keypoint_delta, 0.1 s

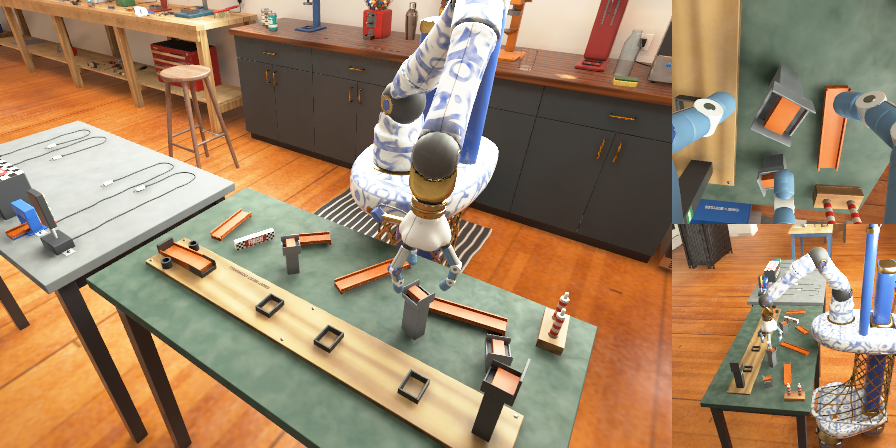R 157 541 604, 0 100 0, 83 0 56, 82, tips 0 -49 147, 43 25 147, -43 25 147. Base. Camera 1495, 0 57 82, 100 0 0

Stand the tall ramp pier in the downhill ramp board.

R504517496505501506491501496t500505500i497498500m503497500
